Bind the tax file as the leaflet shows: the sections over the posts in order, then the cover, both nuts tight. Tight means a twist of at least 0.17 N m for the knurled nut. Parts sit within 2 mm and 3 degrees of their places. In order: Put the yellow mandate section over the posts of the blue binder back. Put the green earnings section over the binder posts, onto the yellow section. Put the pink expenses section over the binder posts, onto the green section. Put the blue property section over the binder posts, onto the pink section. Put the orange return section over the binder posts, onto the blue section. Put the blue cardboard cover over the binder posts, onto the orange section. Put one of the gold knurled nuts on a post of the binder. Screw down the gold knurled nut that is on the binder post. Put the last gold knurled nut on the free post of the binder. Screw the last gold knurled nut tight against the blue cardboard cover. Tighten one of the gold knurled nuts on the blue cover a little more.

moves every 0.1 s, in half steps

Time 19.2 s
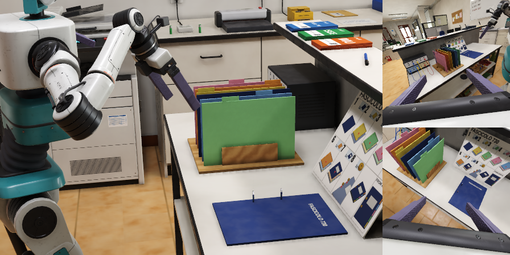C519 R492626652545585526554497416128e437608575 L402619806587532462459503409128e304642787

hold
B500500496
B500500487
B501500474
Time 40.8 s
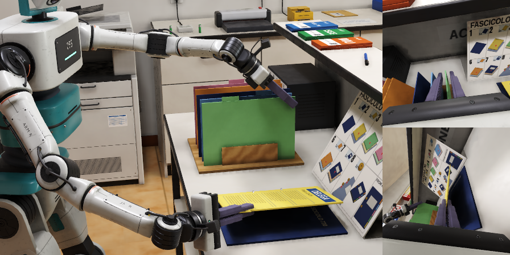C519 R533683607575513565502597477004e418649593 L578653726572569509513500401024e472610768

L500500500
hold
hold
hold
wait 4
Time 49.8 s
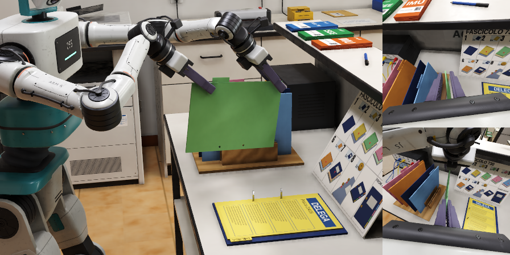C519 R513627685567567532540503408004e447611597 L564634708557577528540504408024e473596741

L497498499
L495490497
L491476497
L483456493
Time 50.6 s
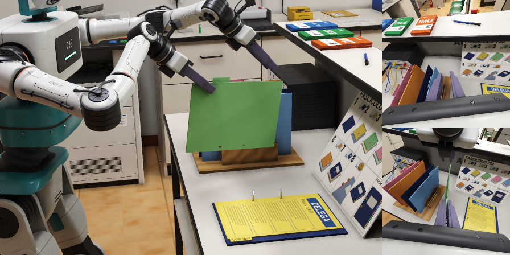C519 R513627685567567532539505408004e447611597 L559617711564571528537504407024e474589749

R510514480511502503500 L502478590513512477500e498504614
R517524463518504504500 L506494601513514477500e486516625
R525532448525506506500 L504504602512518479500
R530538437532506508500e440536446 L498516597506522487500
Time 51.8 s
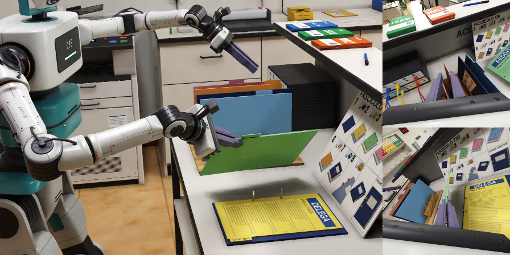C519 R529654643563544564520571432004e416632576 L552635769572568486481501402024e441600817

R510552421535514505500 L494514525499508504500
R510552421533514506500 L497506509499504503500
R510552421533514506500
R510550421535514505500
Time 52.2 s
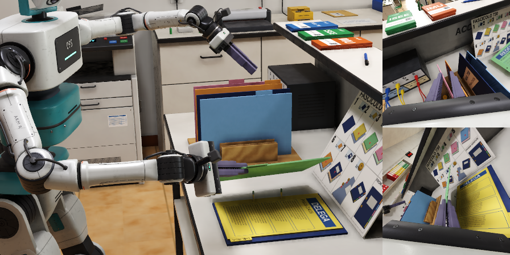C519 R531666625568529567510587452004e410641579 L551636771571569484478500402024e439600819

R508552422535514505500
R510548427531512505500
R508542436527512504500
R505528452520510504500
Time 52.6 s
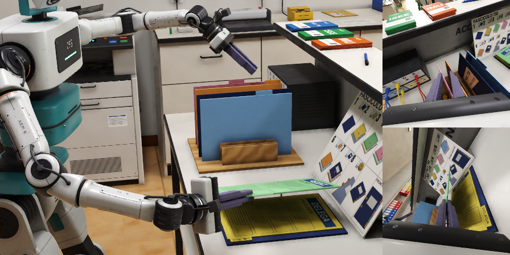C519 R533677610573516566503596473004e413646586 L551636770571569484478500402024e439600819

R503518470513506502500
R503508484508502499500
hold
hold
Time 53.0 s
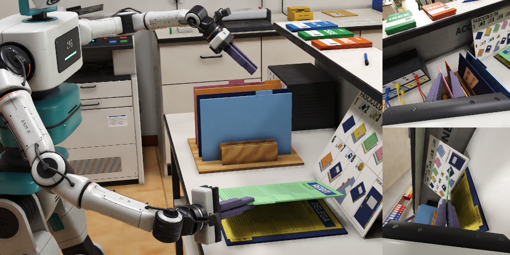C519 R533678607574513566503597477004e417646588 L551636770571569484478500402024e439600819

hold
hold
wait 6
R500496500
hold
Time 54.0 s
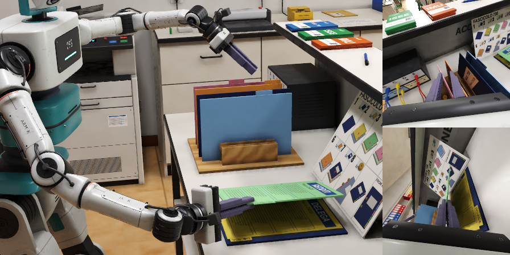C519 R533678607574514566502597477004e416646588 L551636770571569484478500402024e439600819

hold
hold
L504500501500496500500
R499500503 L509500503500492500500
R498504501 L519500506500482500500
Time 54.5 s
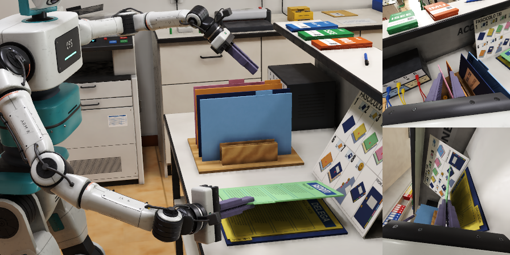C519 R533678607574514566502597477004e416646588 L553636771571569487483500401024e440600818

R498504501 L526500508500474500500
R498506501 L530502509502470499500
R498508501504502499500 L533506512502468499500
R498508501 L535516510500474500500
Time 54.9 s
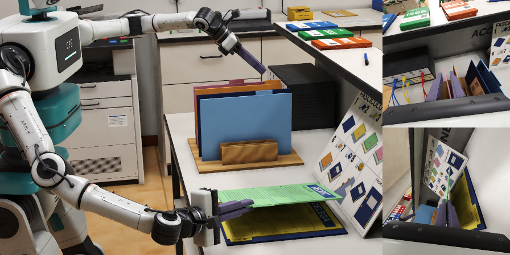C519 R533680607575513565502598478004e416647589 L560637773572569504505500400024e448601812

R501508502501500497500 L534528508500482500500
R501508502 L534540508500488500500
R500506500 L533546504
R498504501 L528548503
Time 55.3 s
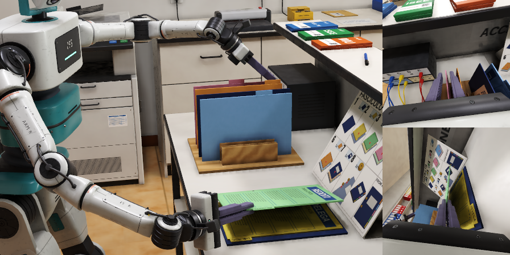C519 R533682607575513565503597478004e418647590 L568647774571569509512500401024e454604806

R498502501 L525542505
L518530503
L511520501
L504508501
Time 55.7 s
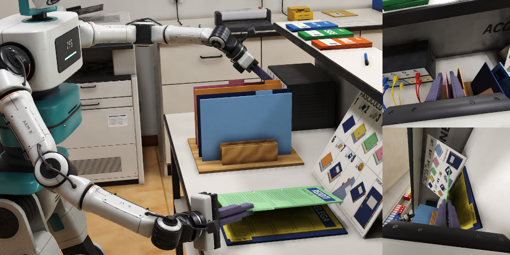C519 R533683607575513565503597478004e418647590 L571653775572569509512500401024e456607803

L502502499
L500500500
L500500500502500499476
hold
L500500500500500500500
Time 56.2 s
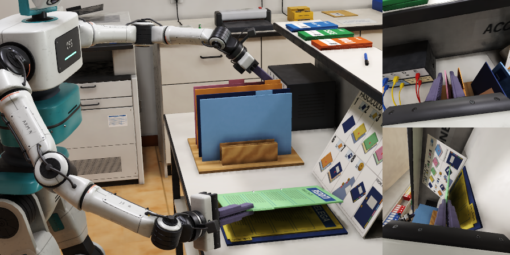C519 R533683607575513565503597477004e418647590 L571653775572569509512501401024e456607803

hold
hold
hold
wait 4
R501498502502500499540 L500490500
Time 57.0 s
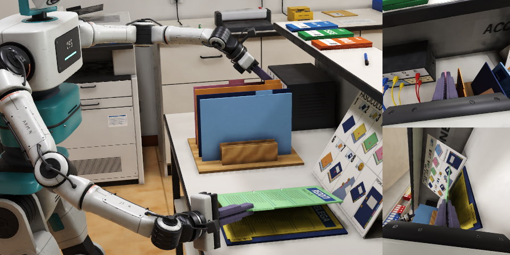C519 R533683607575513565503597478004e418647590 L571653775572569509512500401004e456607803

R501498502502500499540 L498478501
R498498501501500497540 L497454499
R498498501501500497540 L497432499
R498498501502500499540 L498412501e508462497
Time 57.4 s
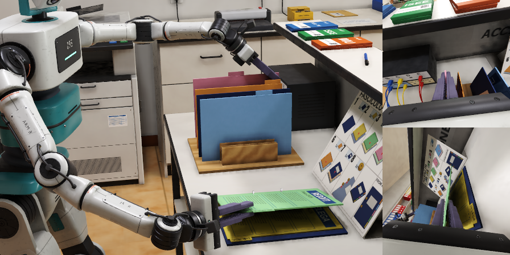C519 R533682607575512565503597478023e418647590 L571644775572569509512500401004e456604803

R498500501500500500540 L500398500e509456495
R499500496500500500540 L500394500e510454492
R498500488500500500540 L499392498
R498498473500500500539 L497390499
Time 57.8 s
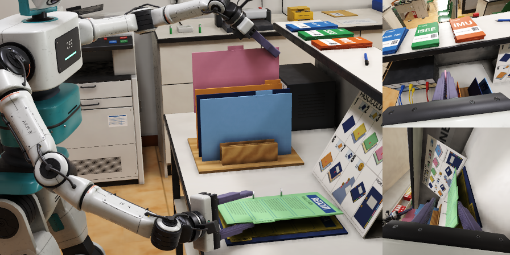C519 R533682606575512565503597478078e418647590 L571621775572569509512500401004e458594802

R497496459 L497392499
R494488451 L500396494498500501500
R493480452499502503500 L500406487496500499500
R487474468497506505500 L501432477491498499500
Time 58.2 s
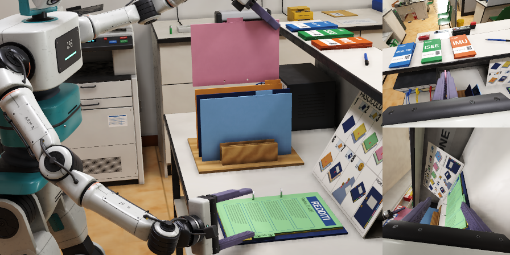C519 R532680596575513565502597478095e421642588 L571598774572569508512499401004e461584797

R483472493498508507500 L504456467489498499500
R480470504498508507500 L505468463489498499500
R477466512497508509460 L506476456485498499500
R470464525494512513460 L508484442480498498500
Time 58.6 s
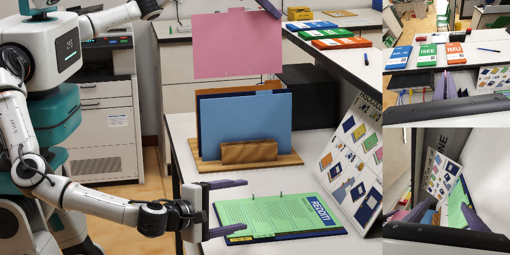C519 R527673596578520559494597475095e405644579 L572590765573569502513489402004e463581791

R466462532494514515460 L509488432479500499500
R463456542492514513460 L507498424479498501500
R461450553487510513460 L506510416482496502500
R460446564482504508469 L501530413488494502500
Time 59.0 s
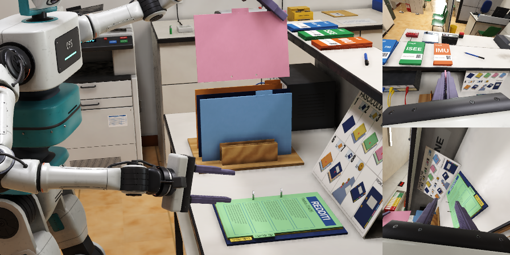C519 R519664605581533549481593469055e390631566 L574590748573568493515474405004e467581784

R467446568477496501500 L493552420498492507500
R473448570474488498500e506444481 L485568429508490510500
R477450571471482495500 L482576432515490512500
R479452570468480494500 L481580435516490511500
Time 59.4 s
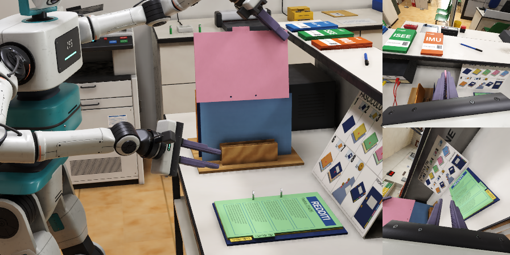C519 R513652620578542546485585449024e390617560 L572604732570571502524479405004e471584775

R482450567468482494500 L479582435515488514500
R482450567468482494500 L479582435515488514500
R480452568468480492500 L479578435516488511500
R480452568468480492500 L478574440516490511500
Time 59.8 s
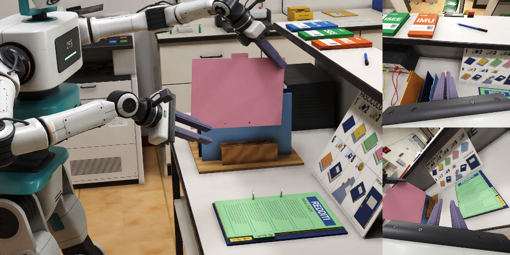C519 R508641635574549546498570428024e397617562 L568622718563576517534493406004e474588758

R480450568468482494500 L481564447514492510500
R480450568468482494500 L487550460509492508500
R482452567468482494500 L491532473506496506500
R482452567468482494500 L494516487
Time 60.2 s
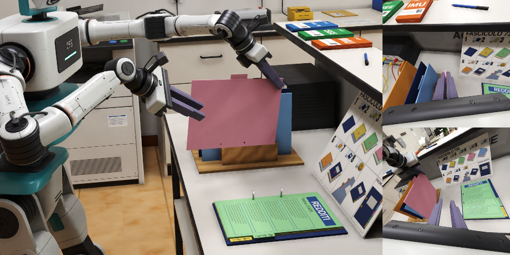C519 R504630649571556543512550414024e411617566 L565634708558577527539503408004e474591743

R480452568468480494500e581472534 L497506497501500502500
R480450568468480494500
R480450566468482494500
R481452563468482494500
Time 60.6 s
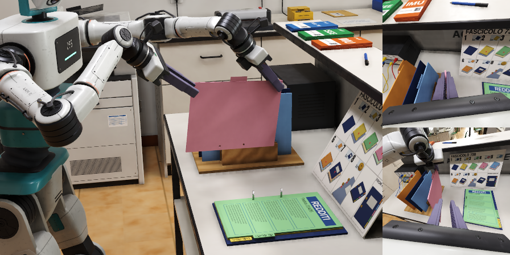C519 R500619664568562538527526407024e429610576 L564634708557577528539504408004e473592742

R482454561468482494500
R484460554475486494500
R490470539482490496500
R494482525489492497500
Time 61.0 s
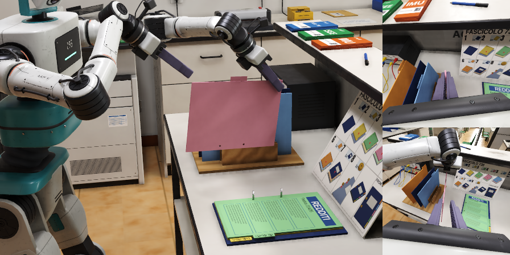C519 R496611676568566532538506408024e442600587 L564634708558577528539504408004e474591742

R497490511496496499500
hold
R498498501500500500500
hold
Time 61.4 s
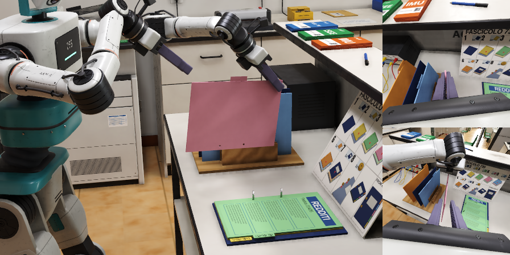C519 R496610677567567532540504408024e443598589 L564634708558577528539504408004e474591742

hold
hold
L497500499499498503500
hold
hold
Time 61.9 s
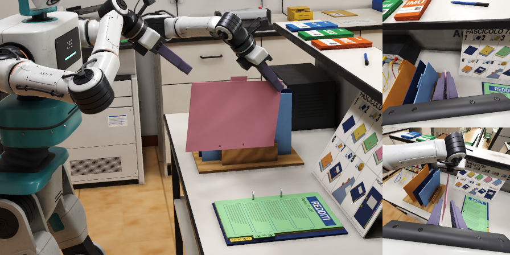C519 R496610677567567532540504408024e443598589 L564635708557577528540504408004e473591742

L500498500
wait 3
R500500500
R500502500
hold
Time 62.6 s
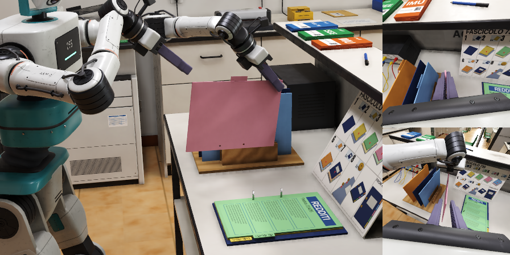C519 R496610677567567532540504408024e443598589 L564634708557577528540504408004e473591742

hold
hold
R505506503
R515514506
R527526512
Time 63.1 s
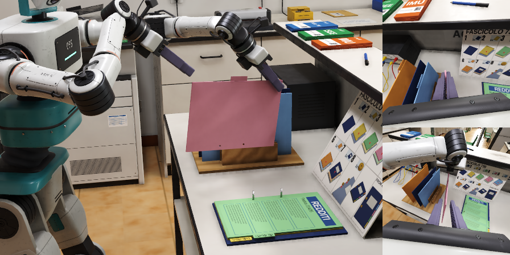C519 R498612678567567532540504408024e444599589 L564634708557577528540504408004e473591742

R537536517
R545546521
R549550522
R545546521
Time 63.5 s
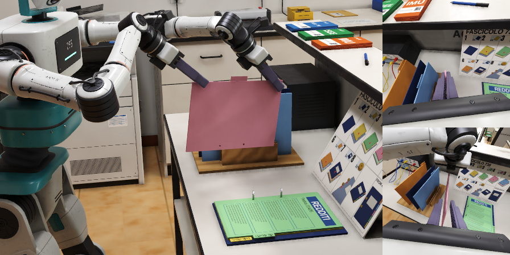C519 R508622683567567531540504408024e446604593 L564634708557577528540504408004e473591742

R537536515
R523524511
R512512504
R505504503
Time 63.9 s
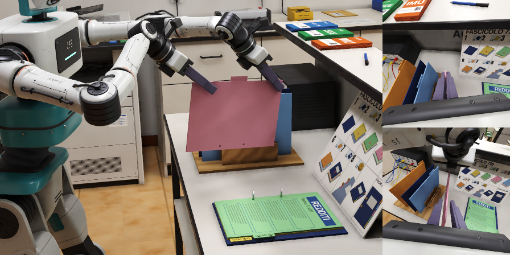C519 R513627685567567532540504408024e447608596 L564634708557577528540504408004e473591742

hold
hold
R500500500500498500476
hold
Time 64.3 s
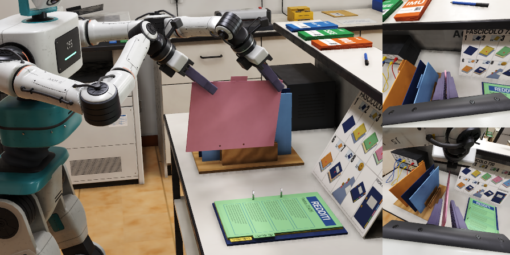C519 R513627685567567532540504409024e447608596 L564634708557577528540504408004e473591742

hold
hold
L498500501500500500520
hold
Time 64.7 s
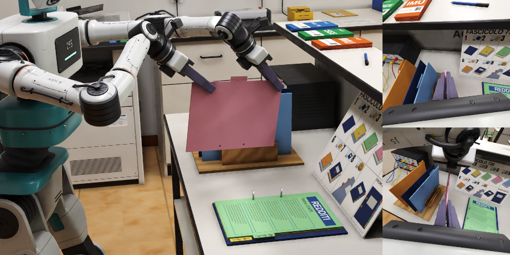C519 R513627685567567532540504409004e447608596 L564634708557577528540504408004e473591742

hold
hold
hold
hold
L499498498
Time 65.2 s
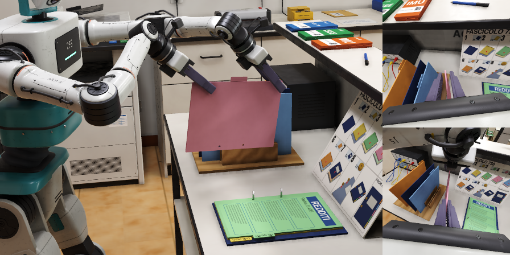C519 R513627685566568532540504409004e447608596 L564634708557577528540504408024e473591742

L497490497
L490476495
L483454493499502498500
L477436493
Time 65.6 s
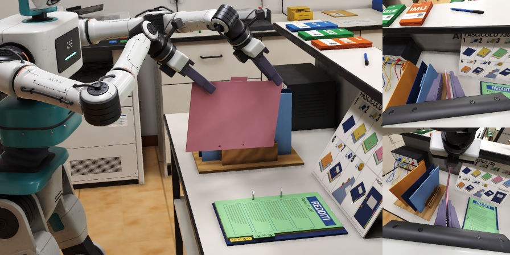C519 R513627685567567532540504409004e447608596 L562627707558577528539503408024e473589743

L475428506499508498500
R499500498502502499500 L480430521501516496500
R503506491506502500500 L489456544501522496500
R510512478511502503500 L495488556498530494500
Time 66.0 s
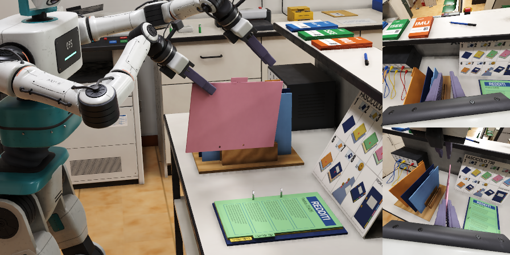C519 R513628684566567534540507409004e446609595 L558615713564575519526502404024e474584756

R518524460519504506500 L500520557498536494500
R527532449526506508500 L499546553500536494500
R532540437532506508500 L498560545498536494500
R532544431535508510500 L497566541498536494500
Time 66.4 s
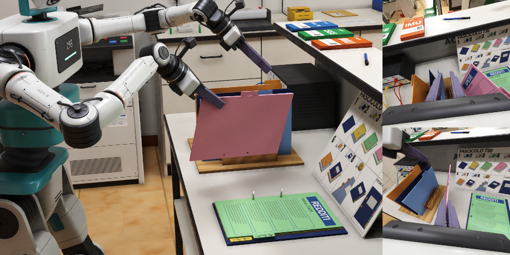C519 R520636671563563546535530411004e436617585 L557625724570571499499500400024e469592782

R533544428535508510500e443526456 L496562539499534496500
R534542430533508510500e448522464 L494554533499530496500
R529544427532510508500 L495538525499520498500
R524546427534512508500 L499524515499512498500
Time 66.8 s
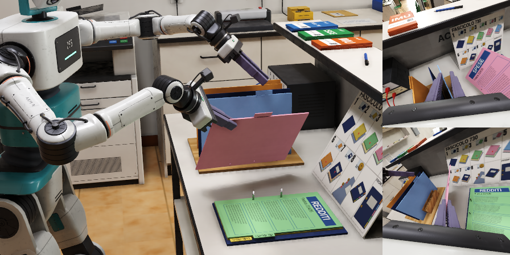C519 R526646656561554558527555421004e425623577 L556635731571569485480500402024e461599797

R519548424536512507500 L499510504
R515550424535512505500 L499504503500502500500
R512552420533514506500 L501500502
R510552421533514506500
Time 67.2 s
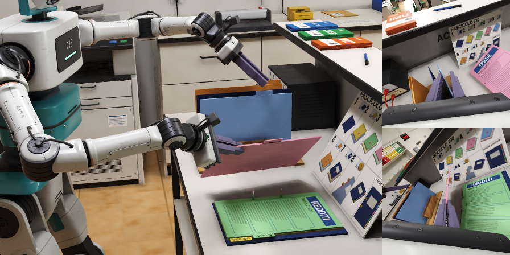C519 R530657638564540565517576437004e415631575 L556636731571569484478500403024e460600798

R510550423533514504500
R509552424533514506500
R508550422535514505500
R510550421535514503500
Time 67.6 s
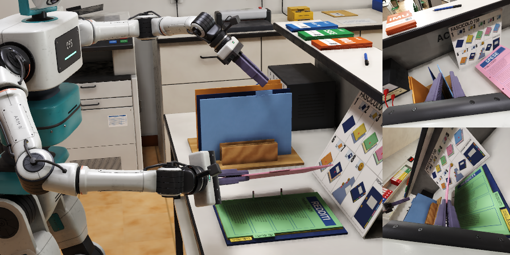C519 R532669621570525567508590458004e410641579 L556636731571569484478500403024e460600798

R510548427531512505500
R508542436527512506500
R507528451522510503500
R503518470515506501500
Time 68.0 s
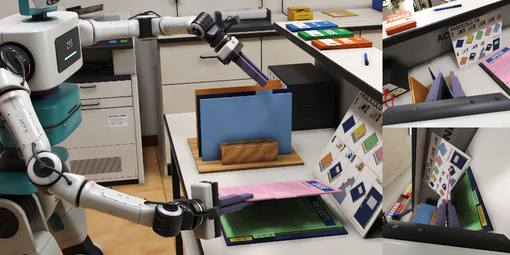C519 R533677608574514566503597476004e415645586 L556636731571569484478500403024e460600798

R502508487
R503502495
hold
hold
hold
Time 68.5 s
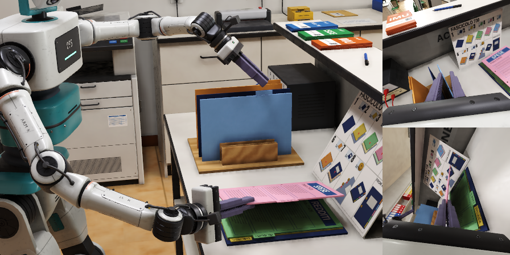C519 R533678607574514566502597477004e416645587 L556636731571569484478500403024e460600798

hold
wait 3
L503500501500496500500
R498500501 L509500503500490500500
R498504501 L518500504500482500500
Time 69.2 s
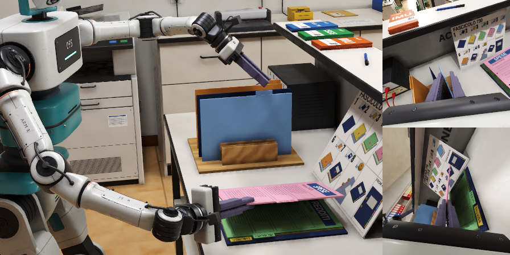C519 R533679607574514566502597477004e416645587 L558636731572569488483500401024e461600797

R498506501504500499500 L525500506500476500500
R499506503 L530502509500470500500
R499506503 L533506512500468500500
R500508500501500497500 L535516510500472500500
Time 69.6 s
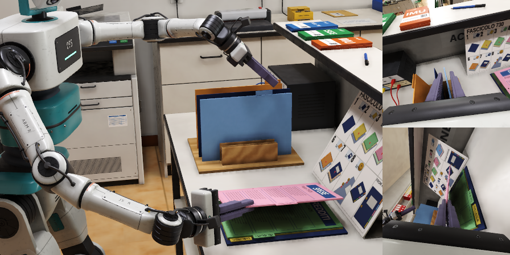C519 R533681607574513566502597478004e417646588 L565637734572569504505500400024e466600788

R500508500 L534526508500480500500
R500508500 L532540506502490499500
R498508501 L532546506501496497500
L529546505
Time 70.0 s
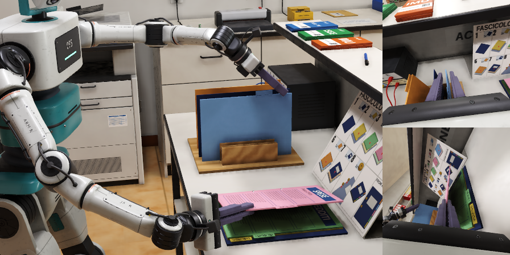C519 R533683607574513566503597478004e418646590 L572647735572569509513500401024e469603781

R501502502502500499500 L524542503
L520530502
L513520500
L504508501
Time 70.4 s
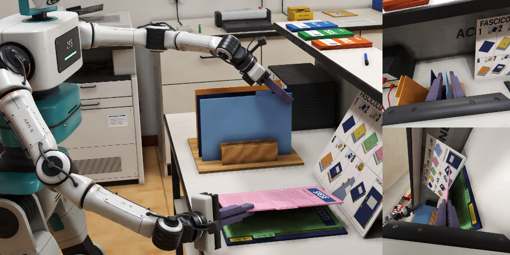C519 R533683607574513566502597478004e419646590 L576653735572569509512500401024e470606778

L500502500
R498498501
hold
L500500500500500500476
hold
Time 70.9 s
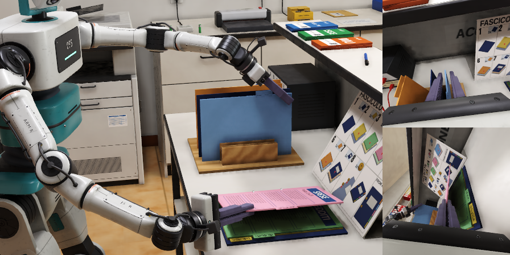C519 R533683607574513565503597478004e419646590 L576653735572569509512500401024e470606778

hold
hold
hold
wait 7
R499496503
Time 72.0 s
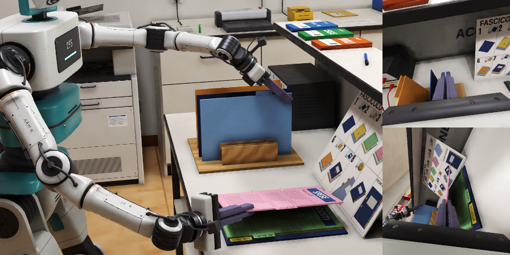C519 R533683607574513566503597478004e419646590 L576653735572569509512500401004e470606778

hold
hold
hold
R501498502502500499540 L500490500
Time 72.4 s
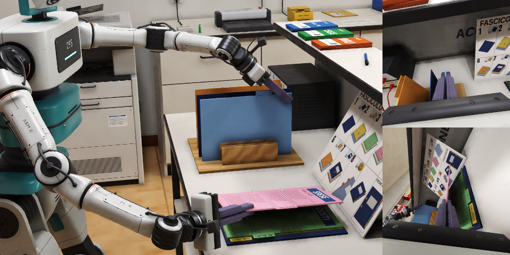C519 R533683607574513565502597478004e418646589 L576653735572569509512500401004e470606778

R501498502502500499540 L498478501
R499498503501500497540 L496454501
R498496501501500497540 L494432500
R498498501502500499540 L489414497
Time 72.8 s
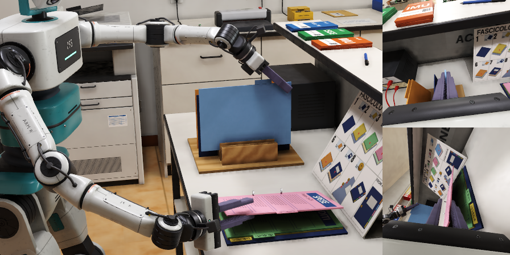C519 R533682607575513565503597478038e418646590 L575641735573568509512500401004e470603778

R497500499502500499540 L487406494499498503500e504448499
R497500492502500499540 L486420482499494503500
R499500484 L486444465498488501500
R498498467 L487478441496480501500
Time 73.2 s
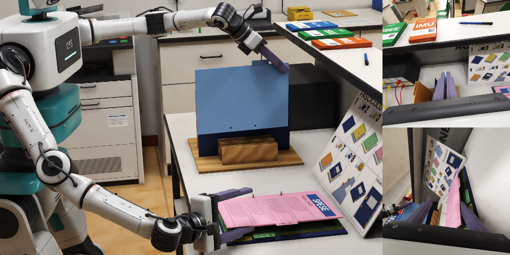C519 R533682605574512566503598479085e419646590 L572626730571569513519499402004e471594775

R497496453 L484508425497476505500
R493484447498502501500 L475526418501476510500
R488472456497502505500 L470532421501478515500
R481468475497504509500 L474524446500484513500
